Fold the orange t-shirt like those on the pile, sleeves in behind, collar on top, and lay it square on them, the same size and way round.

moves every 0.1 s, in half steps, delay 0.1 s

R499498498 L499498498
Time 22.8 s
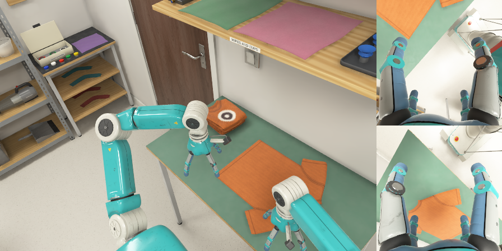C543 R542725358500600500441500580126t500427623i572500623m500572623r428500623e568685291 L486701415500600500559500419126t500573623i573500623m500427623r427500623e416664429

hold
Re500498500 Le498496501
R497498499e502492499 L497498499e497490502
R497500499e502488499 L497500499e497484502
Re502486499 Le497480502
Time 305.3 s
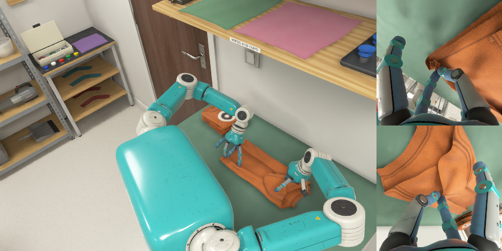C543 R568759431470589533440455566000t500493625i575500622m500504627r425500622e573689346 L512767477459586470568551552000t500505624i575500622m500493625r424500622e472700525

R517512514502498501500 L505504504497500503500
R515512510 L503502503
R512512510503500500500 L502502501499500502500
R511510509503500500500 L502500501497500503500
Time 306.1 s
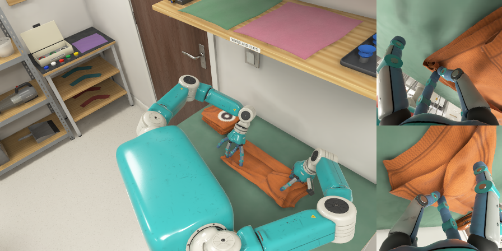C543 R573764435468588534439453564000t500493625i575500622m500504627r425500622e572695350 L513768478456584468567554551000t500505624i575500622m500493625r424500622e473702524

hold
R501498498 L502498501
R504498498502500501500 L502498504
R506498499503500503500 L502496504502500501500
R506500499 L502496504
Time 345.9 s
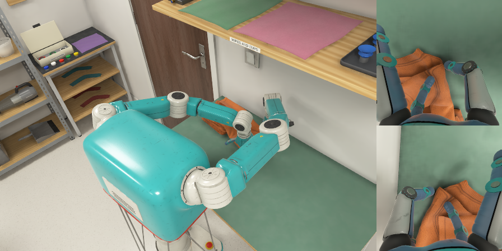C543 R565769502504600501402504479028t500479623i596500608m500521623r406500610e550696433 L532769483507599512454514412029t500521623i596500608m500479623r404500608e462706503

R498502499 L498502499
R498504499 L500502500
R501502498 L500502500
R501502498 L498502499
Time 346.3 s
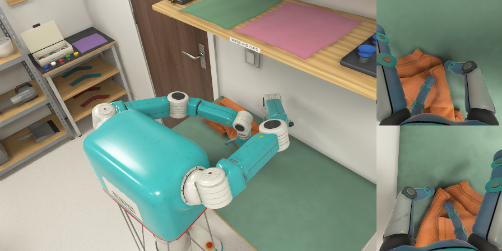C543 R565770502504600501402504479028t500479623i596500608m500521623r406500610e550697433 L533769483507599512454514412029t500521623i596500608m500479623r404500608e462707502

R498504499 L498502499
R498504499 L498502499
R499504497 L500502500
R499502497 L500502500
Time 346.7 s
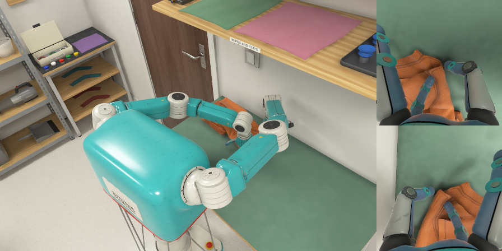C543 R566771502504600501402504479028t500479623i596500608m500521623r406500610e549698433 L532771483507599512454514412029t500521623i596500608m500479623r404500608e462707502

R498502499 L500502500
hold
hold
R501502498m500501501
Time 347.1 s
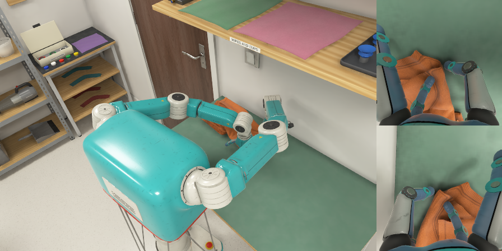C543 R565771502504600501402504479027t500479623i596500608m500520622r406500610e549698433 L532771483507599512454514412028t500521623i596500608m500479623r404500608e462708502

hold
Rt500504500m500497501r498500498 Lt500496500m500505500
hold
Rm500497501 Lt500496500m500505500
Rt500504501m500496501 Lt500496500m500506499
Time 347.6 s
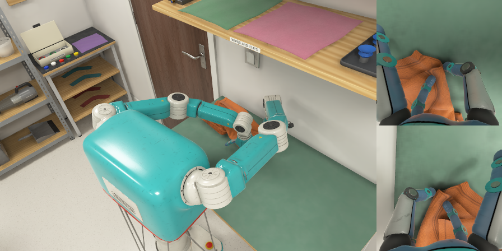C543 R565771502503600501402504479021t500483623i596500608m500517622r406500611e549698433 L533771483507599512454514412021t500517623i596500608m500483623r404500608e462708502

Rt500504501 L499500497t500496500m500506499
Rt500505500m500496500 L499502497t500496501m500506500
R501504498t500506500m500496501 Lt500496500m500505500
Rt500506499m500496500 L500502500t500496500m500505500
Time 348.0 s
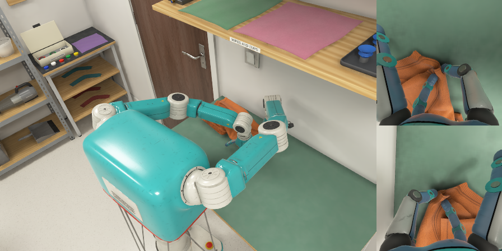C543 R565771502504600501402504479011t500488623i596500608m500513622r406500611e549698433 L532771483507599513454514412012t500512623i596500608m500487624r404500608e462708502

Rt500505500m500496501 Lt500495500m500506499
Rt500506500m500496501 L498504499m500506499
Rt500505500m500501501 Lt500495500m500501499
Rt500506499m500502500 Lt500495500
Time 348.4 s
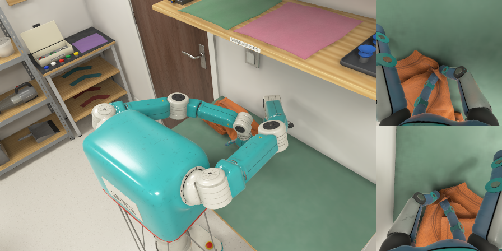C543 R565771502504600501402504479004t500493624i596500608m500510623r406500611e549698433 L533771483507599513454515412005t500508623i596500608m500489624r404500608e462708502

R503506499t500507499 L499504497t500495500
Rt500507499 Lt500495500
Rt500508495i499500501m500489495r499500499 Lt500494500m500501500
Rt500515489i497500503m500478488r501500501 Lt500495497m500507497
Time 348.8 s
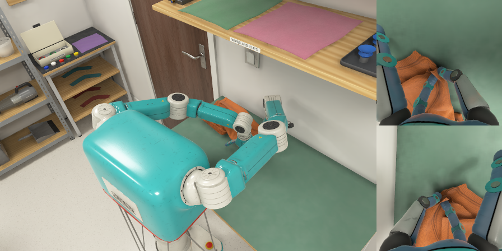C543 R566771502504600501402504479002t500497625i596500608m500512623r406500611e549699433 L533771483507599513454515412003t500503624i596500608m500487624r404500608e462708502

Rt500520483i495500504m500470480r504500503 Lt500488492i498500502m500519490r501500502
Ri495500504r506500504 Lt500481486i495500504m500529481r503500503
Ri495500504r506500504 Lt500479484i494500505m500531478r505500504
Ri495500504r506500504 Li495500504m500530479r505500504
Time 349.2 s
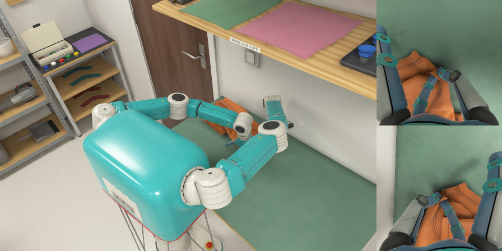C543 R565772502504600501402504479000t500496624i591500613m500509622r412500615e549699433 L533771483507599513454515412001t500502623i593500612m500488623r406500611e462708502

Ri494500504r506500504 Li495500504r505500504
R501504498i494500504r506500503 Li495500504r505500504
Ri494500504r506500503 L498504499i494500504r506500504
Ri494500503r506500503 Li495500504r506500504
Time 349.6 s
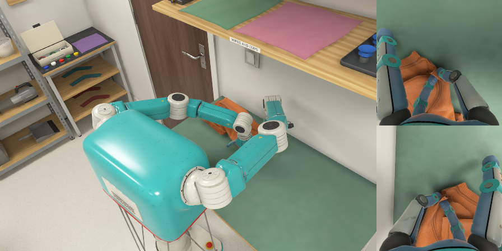C543 R565772502504600501402504479000t500496624i585500617m500509622r419500619e549699433 L533771483507599513454515412001t500502623i587500616m500488623r412500615e462708502

Ri494500503r505500503 Lr506500504
Ri494500503r505500502 Li496500502r506500503
R501506498i495500503 Li498500501r506500503
Ri496500502r502500501 Lr506500503
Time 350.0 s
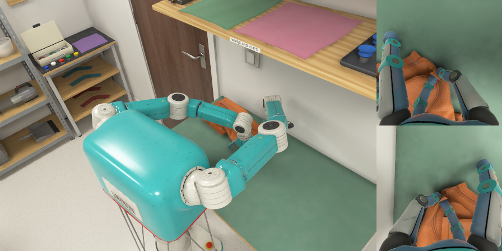C543 R565772502504600501402504479000t500496624i578500620m500509622r424500622e549699433 L533771483507599513454515412000t500502623i582500619m500488623r419500619e462708502

R501504498 Li497500501r505500503
hold
Li497500502
Li496500502
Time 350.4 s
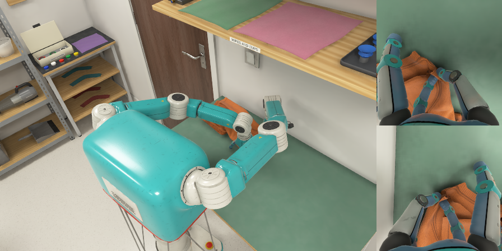C543 R565772502504600501402504479000t500496624i575500622m500509622r425500622e549699433 L533771483507599513454515412000t500502623i579500620m500488623r424500622e462708502

hold
Li499500500
Li499500500
Li499500500
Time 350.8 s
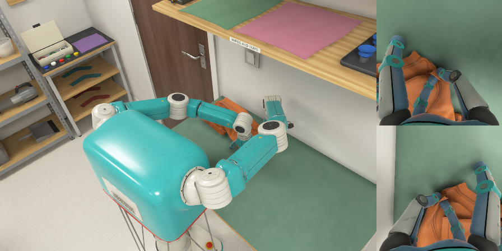C543 R565772502504600501402504479000t500496624i575500622m500509622r425500622e549699433 L533771483507599513454515412000t500502623i577500621m500488623r424500622e462708502

hold
hold
R501500498 L499498497
R501494498 L500492496499500502500
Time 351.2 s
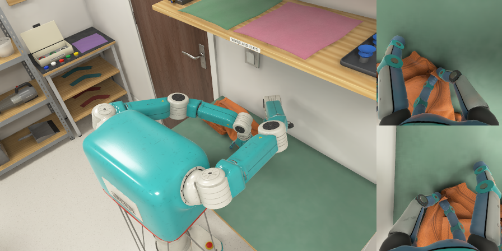C543 R565772502504600501402504479000t500496624i575500622m500509622r425500622e549699433 L533771483507599513454515412000t500502623i575500622m500488623r424500622e462708502

R502486496 L502486496
R502478496 L502480494
R502474496 L501476494
R501472498 L501472492499500502500
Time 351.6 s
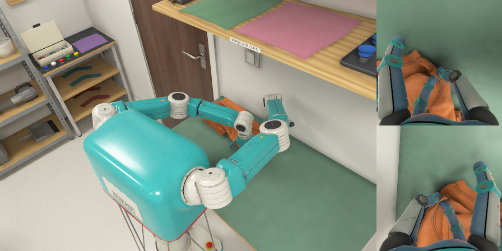C543 R566768502504600501402504479000t500495624i575500622m500509622r425500622e550696432 L533768482506599512454514412000t500502623i575500622m500488623r424500622e462706501

R498470499 L502470494
R498468499 L503470493498502499500
R501468498500498500500 L502470494
R501470498 L502472494
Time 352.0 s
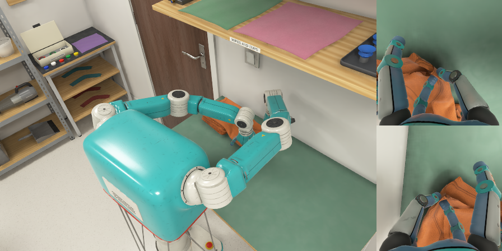C543 R566762502504600501402504479000t500495624i575500622m500509622r425500622e552693431 L534762481506599511453513413000t500502623i575500622m500488623r424500622e463703501

R498472499 L502472494501502498500
R498472499 L501472494499502497500
R499474497501498498500 L500474496
R501476498 L500476496
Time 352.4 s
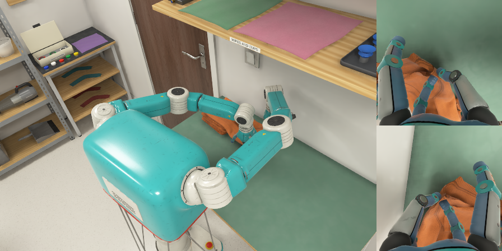C543 R566757502504600501403504478000t500495624i575500622m500509622r425500622e552690431 L534757480508599511452513413000t500502623i575500622m500488623r424500622e463700502

R500480500 L502480496501500498500
R498484499 L502484496
hold
hold
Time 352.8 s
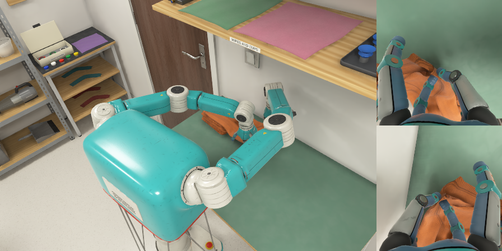C543 R566754502505600501403505477000t500495624i575500622m500509622r425500622e553689430 L535754480508599511453514413000t500502623i575500622m500488623r424500622e464698502

hold
R498496499
hold
hold
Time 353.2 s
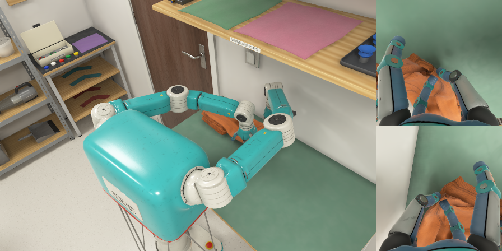C543 R566754502505600501403505477000t500495624i575500622m500509622r425500622e553689430 L535754480508599511453514413000t500502623i575500622m500488623r424500622e464698502

R498490499501500498500 L498488499498502499500
R498482499 L496480498497502497500
R497474501503500499500 L496474500
R496470500503500499500 L497470501497500497500
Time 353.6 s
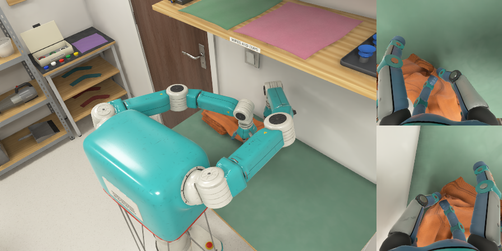C543 R566751502505600502403506477000t500495624i575500622m500509622r425500622e553687430 L535751480510599510452513413000t500502623i575500622m500488623r424500622e463697504

R497466501503500497500e502472494 L497466501495502496500
R494464504e498472499 L494464504495502496500
R492460508503500497500e499480497 L491462505496502494500
R491458507503500497500e498482499 L493460506496502494500
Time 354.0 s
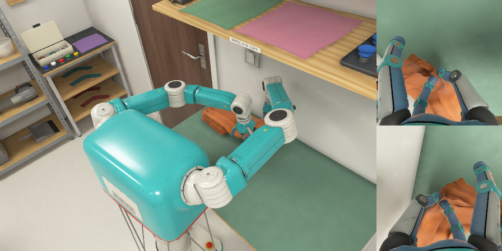C543 R565744503507600504403508477000t500495624i575500622m500509622r425500622e553682429 L534744481514599506451512413000t500502623i575500622m500489623r424500622e461694508

R492458508503500497500e497482501 L493460506494502493500
R489456510504500495500e495478502 L490458509494502493500
R488458512504500495500e491474505 L485458513495502491500
R485458515504498495500e490478509 L484456517494504489500
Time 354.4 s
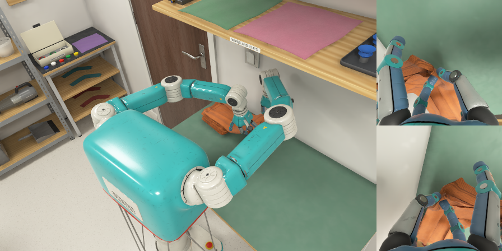C543 R563736505510599507403511478000t500495624i575500622m500509622r425500622e552677429 L532736483519598502451512414000t500502623i575500622m500489623r424500622e458692515

R482454521505498493500 L482456521492504488500
R479456524505498493500 L479458524492504488500
R477460527505498493500 L477462527495502487500
R476462529505500493500 L476464529495502487500e462504542
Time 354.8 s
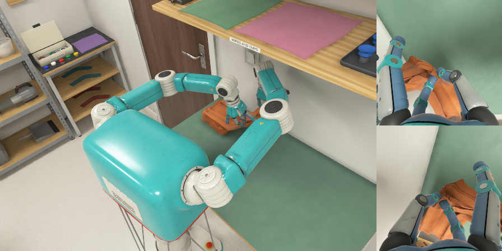C543 R559727511514598511404517477000t500495624i575500622m500508622r425500622e549673432 L528727488529596497450513414000t500502623i575500622m500489623r424500622e451690524

R475464526503500493500 L475468528494504489500e464512537
R475468526503498493500 L477470527494504489500e460508537
R477472527505498493500 L477472527495502487500e461504535
R477474527505498493500 L477474527495502487500
